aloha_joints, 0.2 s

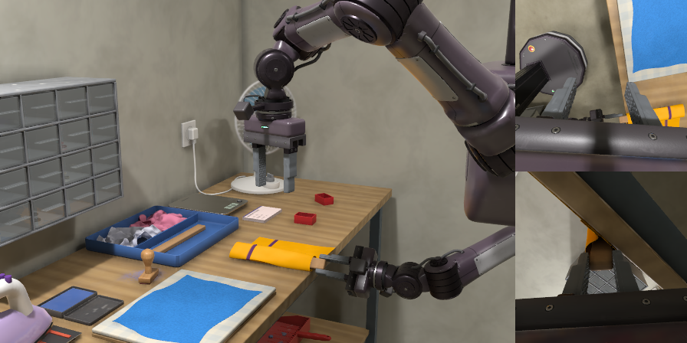R joints -23 12 -37 98 44 16 -39, 456 -123 838, 100 -5 0, 4 68 -74, 27. L joints 142 35 -127 106 -76 38 42, 460 188 1122, -1 0 -100, 94 -35 -1, 59. Torso joints 741. Base. Camera 75 1174 1405, 38 -89 -24, -92 -39 -1
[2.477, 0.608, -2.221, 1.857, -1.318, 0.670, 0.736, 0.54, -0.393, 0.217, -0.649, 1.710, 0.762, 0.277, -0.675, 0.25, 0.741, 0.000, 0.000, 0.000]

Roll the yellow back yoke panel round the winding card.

[2.477, 0.608, -2.221, 1.856, -1.318, 0.670, 0.736, 0.54, -0.377, 0.230, -0.677, 1.707, 0.791, 0.261, -0.806, 0.19, 0.741, 0.000, 0.000, 0.000]
